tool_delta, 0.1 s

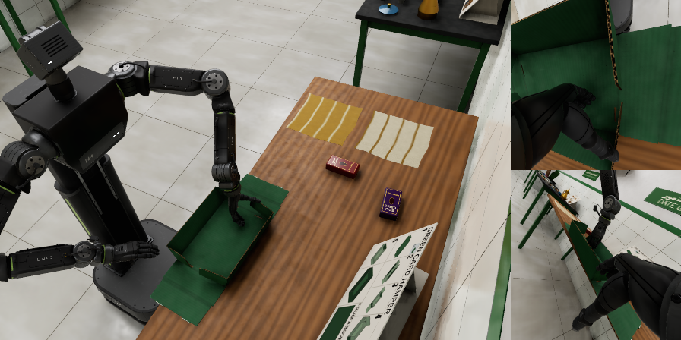R -459 1223 711, 39 91 12, 87 -40 29, 81, tips 13 -10 103, 17 89 104, 4 90 105, -10 90 102, -23 86 87. L -102 1223 877, 75 65 -6, 63 -71 32, 81, tips 12 11 103, 18 -89 104, 3 -90 106, -10 -90 102, -23 -87 86. Base. Camera 2075, -5 75 66, 100 7 0

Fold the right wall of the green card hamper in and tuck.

R500500500t500500500i500500501m500500500r500500500l500502499 L507492500500500500500t501499501i500500500m500500500r500500500l500499499
